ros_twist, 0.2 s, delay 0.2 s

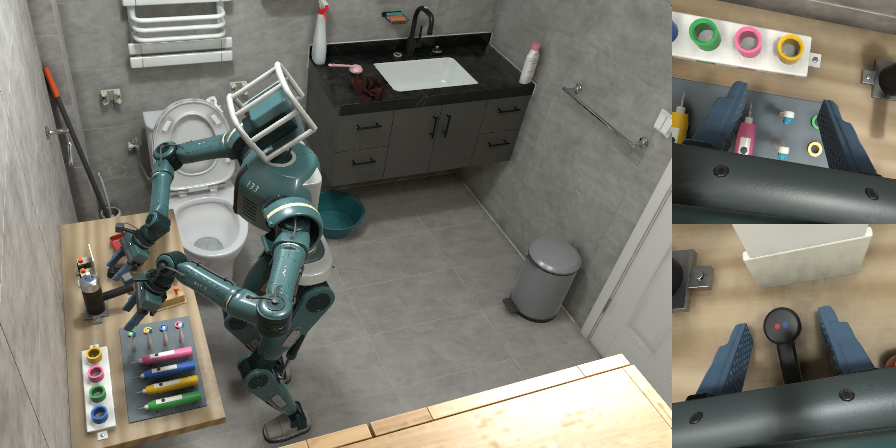R 539 -43 22, 72 13 -68, 18 -98 0, 56. L 510 291 168, 60 -1 -80, -5 -100 -2, 60. Base. Camera 467 1479 1492, -30 -70 -65, -94 33 9

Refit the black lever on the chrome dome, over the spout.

right_twist: {linear: {x: 0.001, y: -0.002, z: -0.001}, angular: {x: 0.00, y: 0.00, z: 0.00}}
right_gripper: {position: 0.056}
left_twist: {linear: {x: 0.000, y: 0.000, z: 0.000}, angular: {x: 0.00, y: 0.00, z: 0.00}}
left_gripper: {position: 0.060}
cmd_vel: {linear: {x: 0.000, y: 0.000}, angular: {z: 0.00}}
